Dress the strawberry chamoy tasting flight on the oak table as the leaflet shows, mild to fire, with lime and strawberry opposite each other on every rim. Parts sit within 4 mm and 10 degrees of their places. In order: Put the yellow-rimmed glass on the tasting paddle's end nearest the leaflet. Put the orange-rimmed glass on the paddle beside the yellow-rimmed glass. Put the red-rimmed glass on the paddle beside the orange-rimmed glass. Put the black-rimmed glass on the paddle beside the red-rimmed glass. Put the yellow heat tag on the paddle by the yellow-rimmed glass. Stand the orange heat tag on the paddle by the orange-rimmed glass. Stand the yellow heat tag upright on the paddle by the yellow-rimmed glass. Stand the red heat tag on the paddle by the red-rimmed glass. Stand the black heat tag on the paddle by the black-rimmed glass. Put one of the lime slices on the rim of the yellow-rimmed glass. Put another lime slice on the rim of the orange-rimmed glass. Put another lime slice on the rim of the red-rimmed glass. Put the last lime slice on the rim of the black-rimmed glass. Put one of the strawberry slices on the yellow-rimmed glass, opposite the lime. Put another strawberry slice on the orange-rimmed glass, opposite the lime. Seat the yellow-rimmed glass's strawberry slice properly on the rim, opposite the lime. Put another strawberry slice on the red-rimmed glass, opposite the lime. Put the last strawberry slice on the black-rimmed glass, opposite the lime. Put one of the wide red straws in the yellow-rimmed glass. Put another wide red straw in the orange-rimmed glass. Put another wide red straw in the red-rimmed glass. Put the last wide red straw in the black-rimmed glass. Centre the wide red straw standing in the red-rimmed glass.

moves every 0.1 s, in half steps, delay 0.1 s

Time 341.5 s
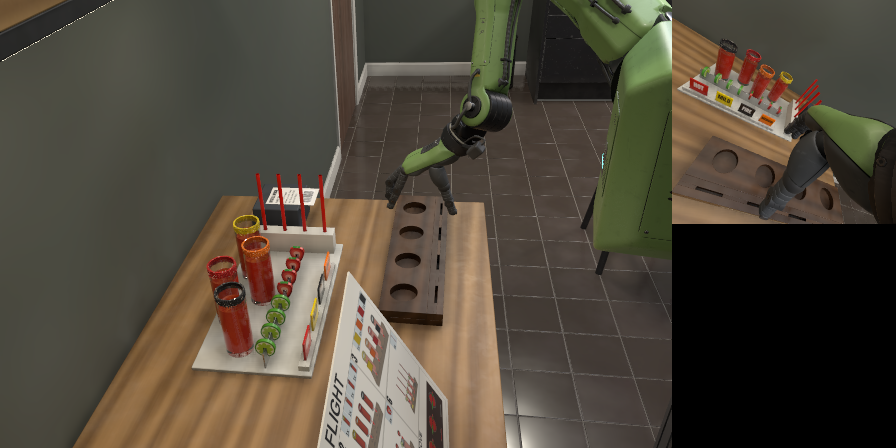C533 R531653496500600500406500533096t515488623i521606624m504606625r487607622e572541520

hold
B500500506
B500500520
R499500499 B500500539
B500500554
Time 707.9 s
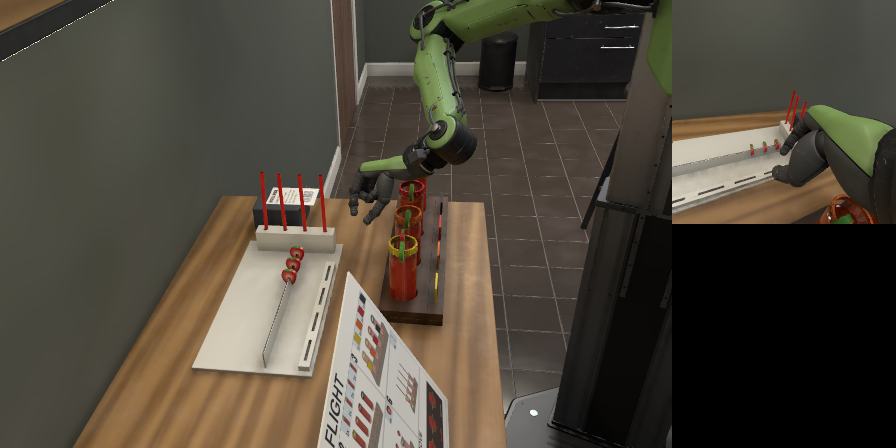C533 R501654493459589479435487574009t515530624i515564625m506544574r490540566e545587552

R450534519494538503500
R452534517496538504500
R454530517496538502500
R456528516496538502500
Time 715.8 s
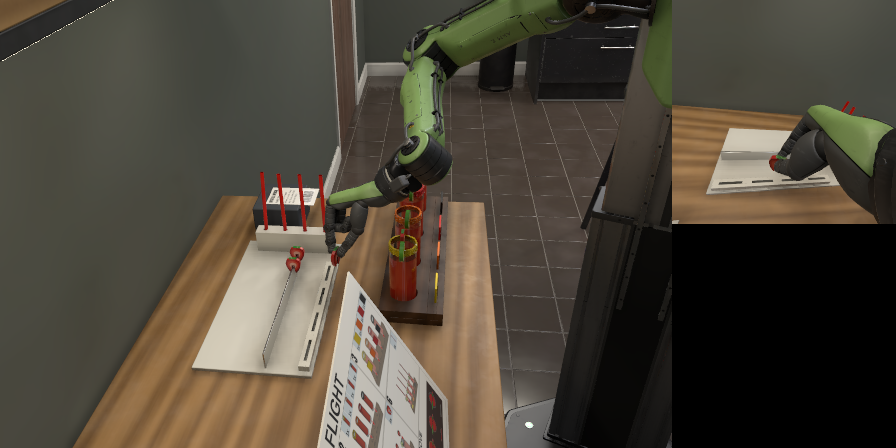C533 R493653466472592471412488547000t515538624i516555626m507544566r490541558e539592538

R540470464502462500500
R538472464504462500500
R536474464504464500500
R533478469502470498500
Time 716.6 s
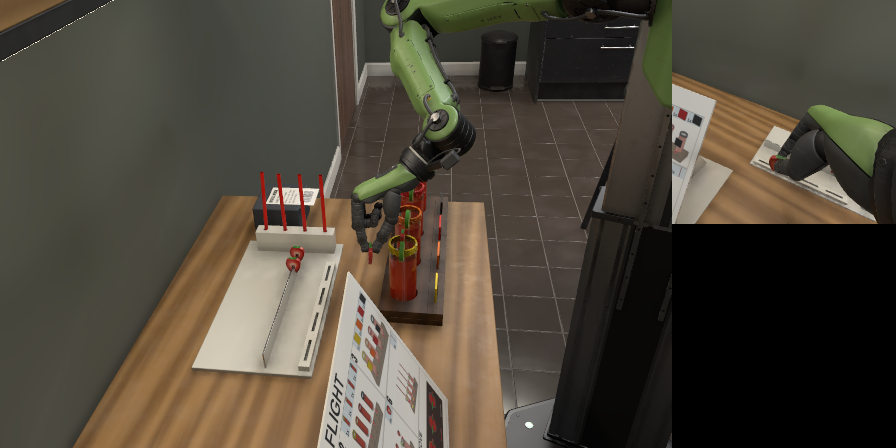C533 R505644454485593466401487509000t515538624i516555626m507544566r490541558e530576537

hold
hold
B496500498
B486500491
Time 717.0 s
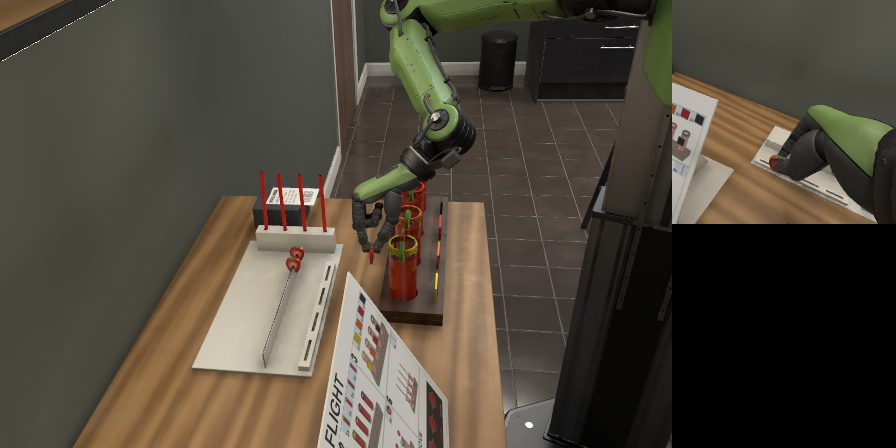C533 R505644454485593466401488509000t515538624i516555626m507544566r490541558e529575537

Rt502507498r500501499 B471500482
B456501474
R505494512 B445502468
B440502464
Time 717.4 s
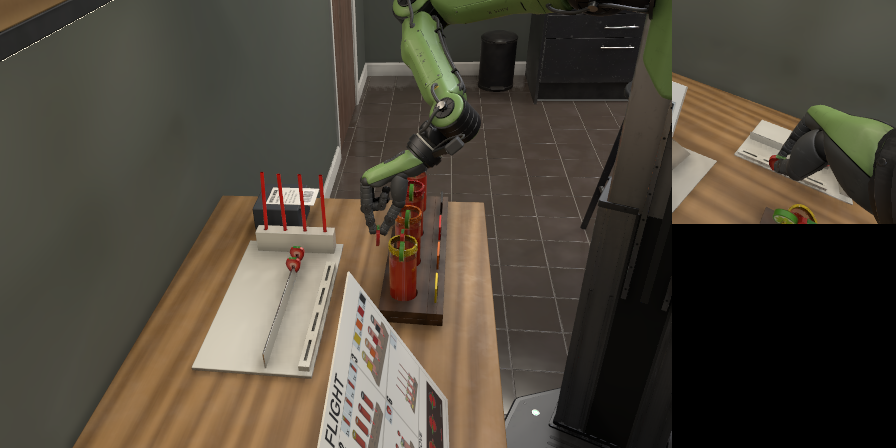C533 R512645478483593467402488516000t515538624i516555626m507544566r490542558e542575558

B440502465
B446502469
B455501474
B469501483
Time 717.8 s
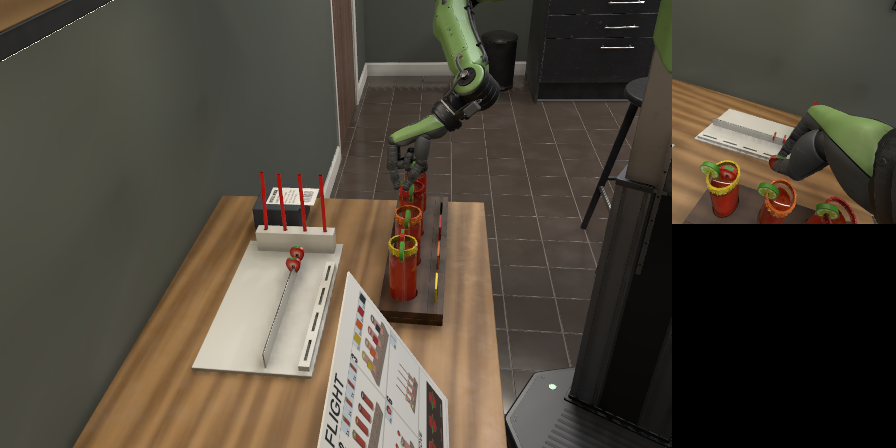C533 R524644507480593468404488524000t515538624i516555626m507544566r490542558e557574580

R498502492 B484500491
hold
hold
hold
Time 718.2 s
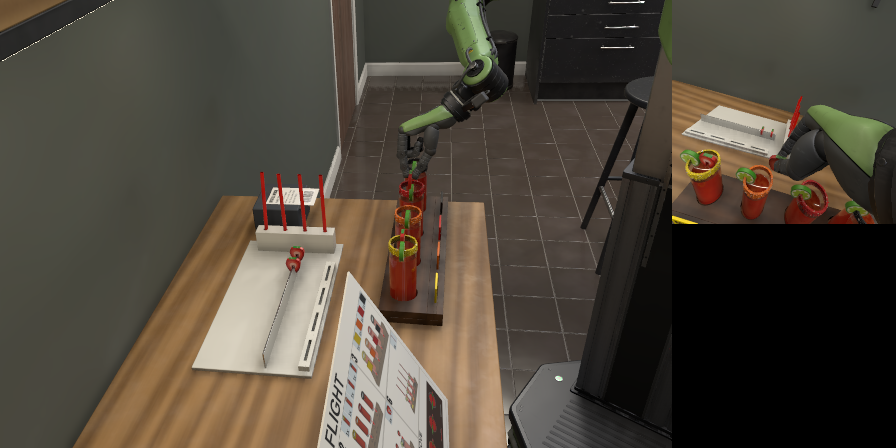C533 R527644513479593469404487526000t515538624i516555626m507544566r490542558e565576591

hold
hold
hold
hold
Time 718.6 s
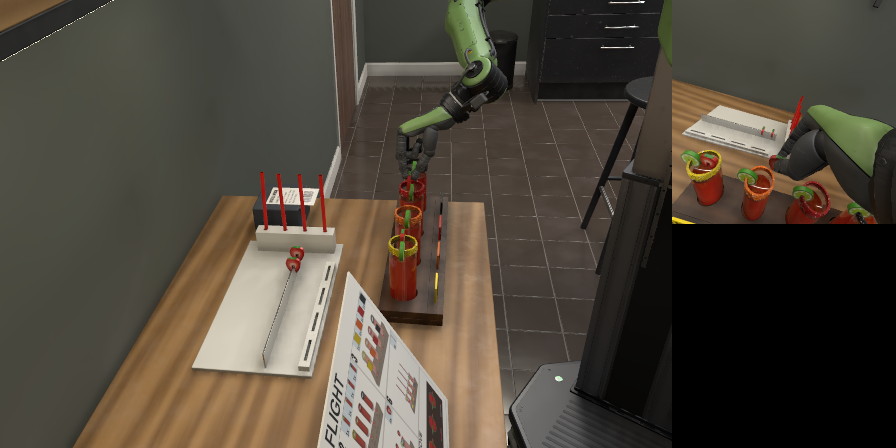C533 R527644514479593469404487526000t515538624i516555626m507544566r490542558e565576591

hold
R498514500502500498500
R498530504502502496500
R500542502502502494500
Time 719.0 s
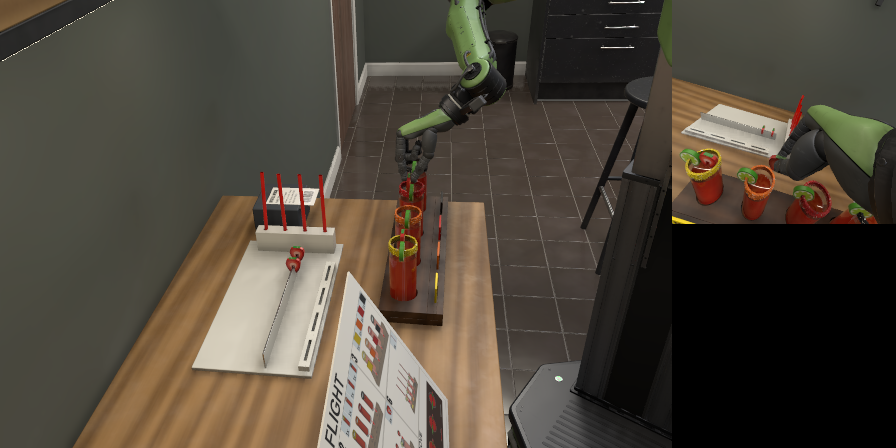C533 R527646514480593470404488526000t515538624i516555626m507544566r490542558e567578591

R500544498502502494500
R500538496502500494500
R500528496
R498520498
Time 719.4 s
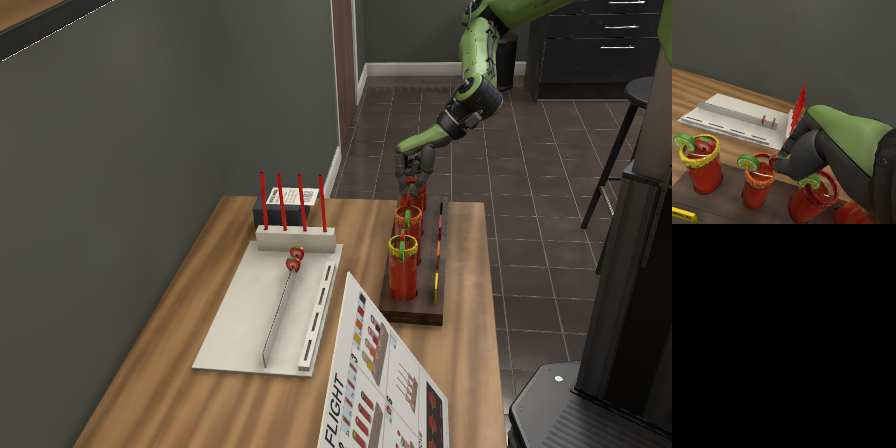C533 R527655514484594471404492527000t515538624i516555626m507544566r490542558e579595591

R498518500500500498500
R500516500500500498500
R500514500500500498500
R500508500
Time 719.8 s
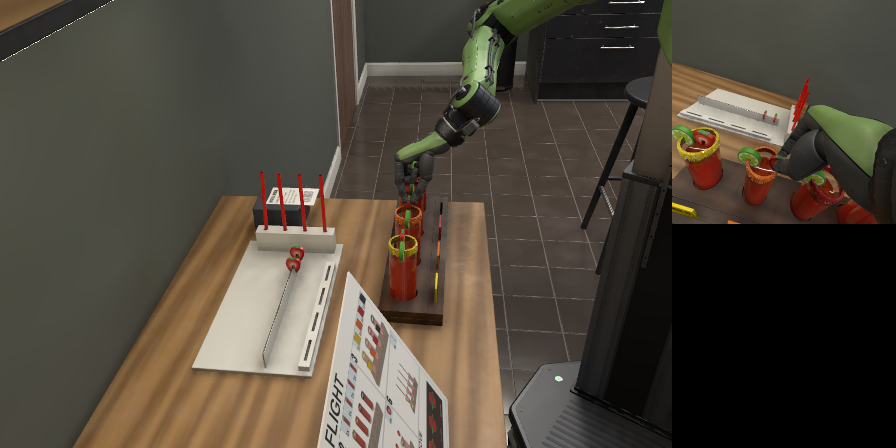C533 R527659514486595471404494527000t515538624i516555626m507544566r490542558e581598590

hold
hold
hold
Rt501503499i501496499
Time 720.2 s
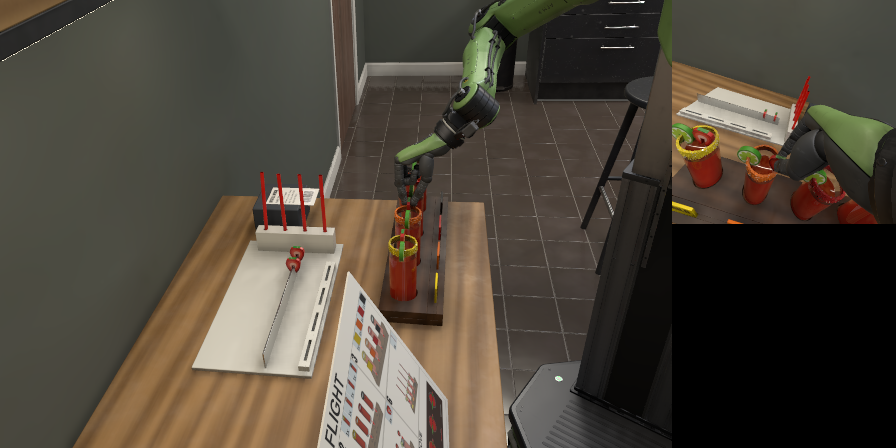C533 R527659514486595471404494527000t515538624i516555626m507544566r490542558e581599590

Rt499500500i500499500
Rt500498500i500501500
Rt500497500i499503500
Rt500496500i499504500
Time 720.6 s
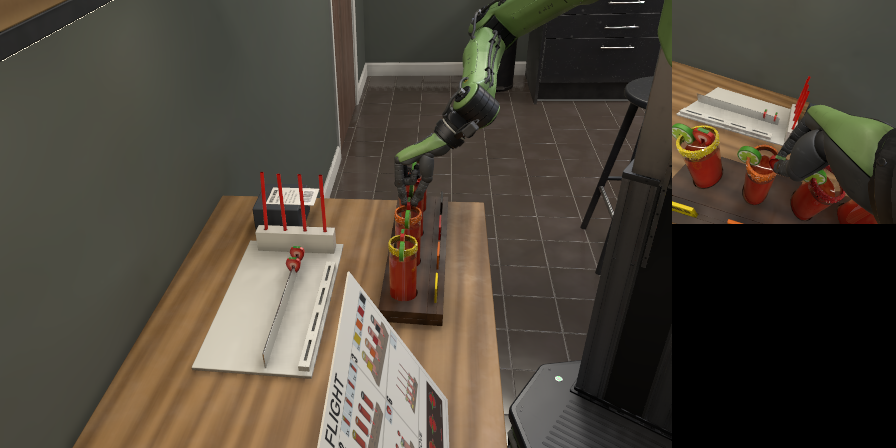C533 R527659514486595471404494527000t515536625i516556626m507544566r490542558e581598590

Rt500493500i499509499m500500502r500499502
Ri499509499r500499505
Ri499506500m500500502r500498506
Rt500498500i500503500m500500502r500499505
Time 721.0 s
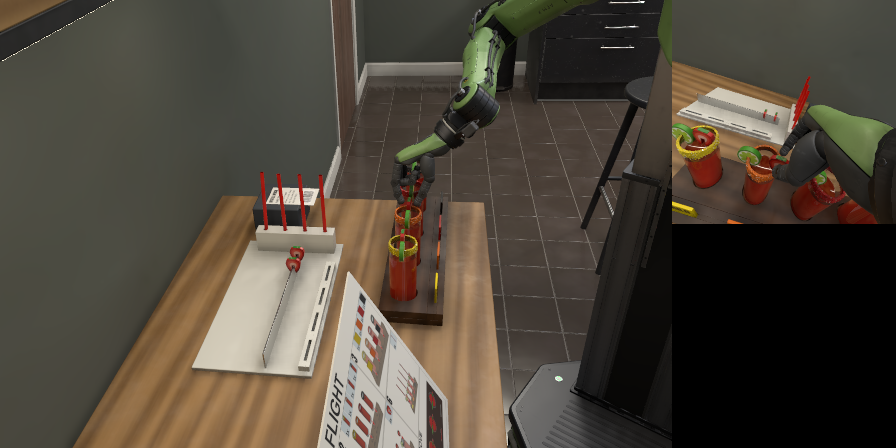C533 R527659514486595471404494526010t515529625i515565625m507544568r490541562e581598590

Rm500500502r500499504
R500494500m500500502
R500482500496500502500m500500502
R500468500492500505500m500500502
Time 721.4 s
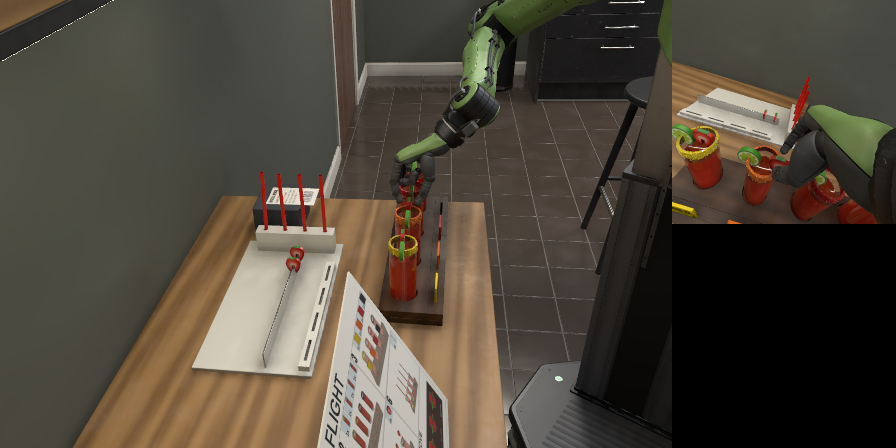C533 R527658514485594470404494527011t515529625i515566625m507544570r490540566e581598590

R500462498492500505500m500500502
R499462482496498506500m500500502
R495466460502498506500m499500502
R492468440508500505500m499500502
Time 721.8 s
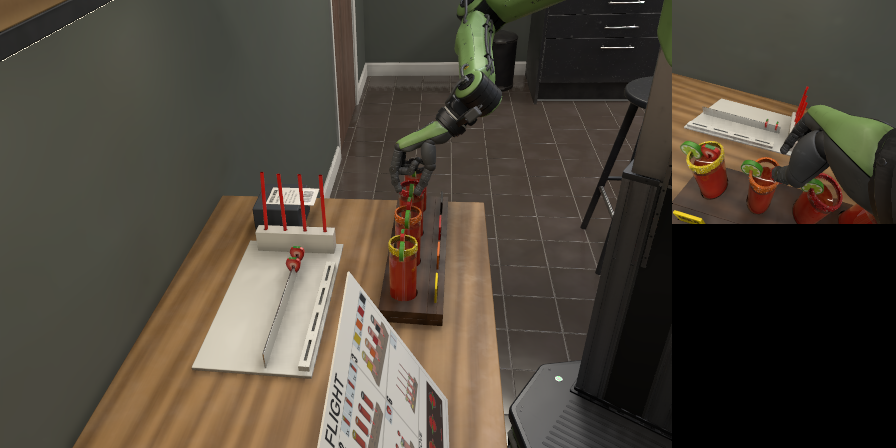C533 R526651511482593467404491526011t515528625i515566625m507544572r490540566e575589592

R489468431512500503500m500500502
R487464427514498499500
R483464429516496495500m500500501
R483464433515496491500
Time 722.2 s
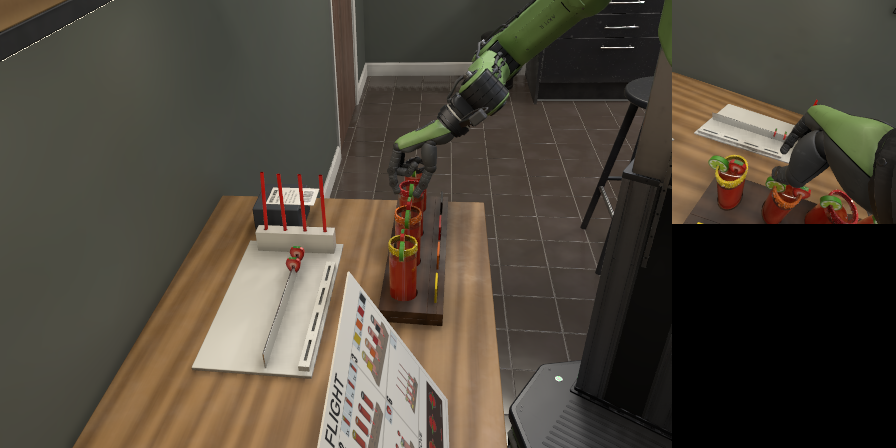C533 R524644498482595475404488525011t515528625i515566625m507543574r490540566e581612577

R483466437513494489500
R488468447511494489500
R491474459509494489500
R494482474506496494500
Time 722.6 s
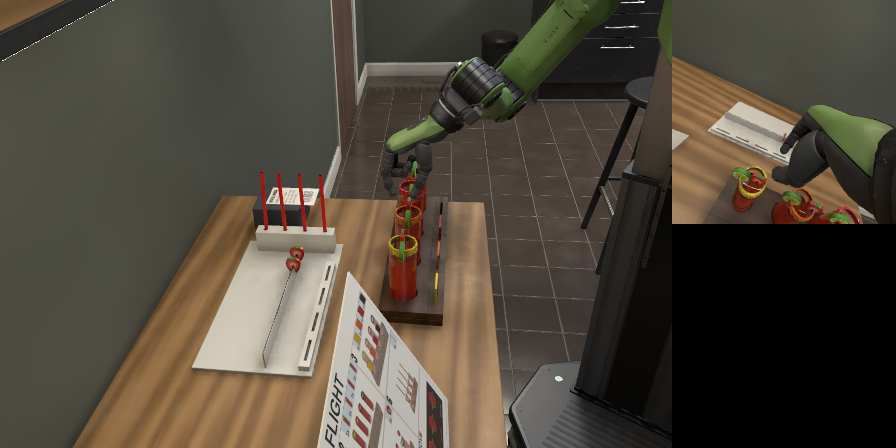C533 R521637485492598484402495519011t515528625i515566625m506543574r490540566e578623549

R497490488
hold
R500500502500500500500
hold
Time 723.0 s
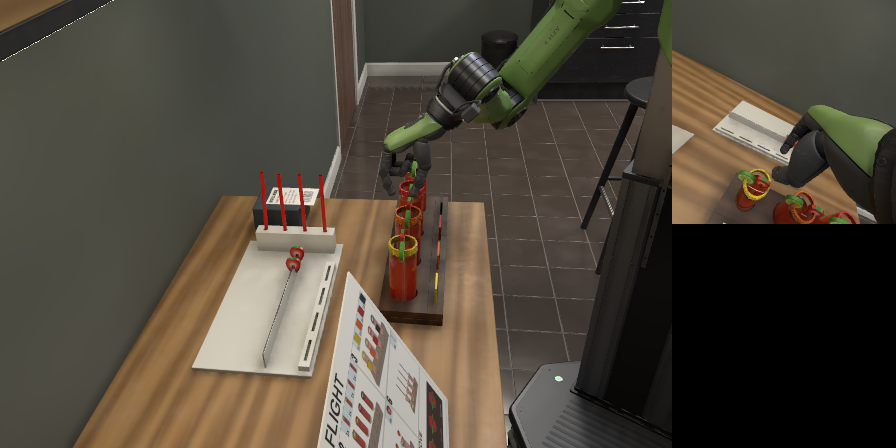C533 R521636484493598484402496518011t515528625i515566625m506543574r490540566e577624546

R500506500
R500518498e500518498
R500534500e500536498
R500544500e498546498
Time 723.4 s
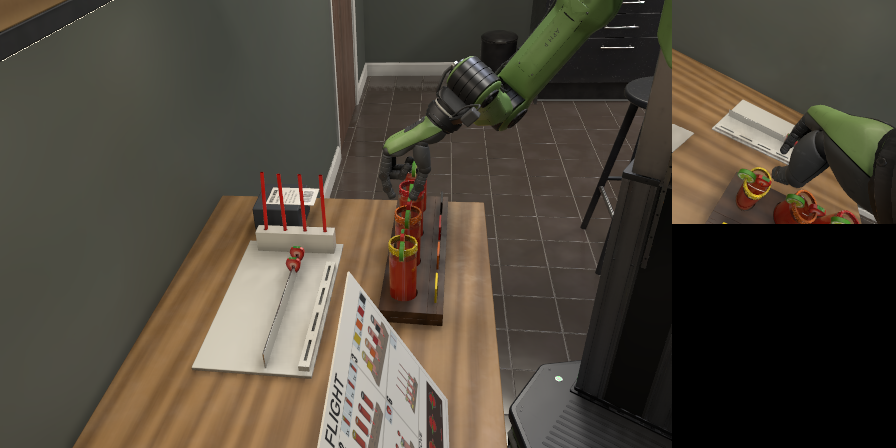C533 R521639484493599484402496518011t515528625i515566625m506543574r490540566e578625547

R500540500e498544498
R502528498e500532498
R502512498
hold
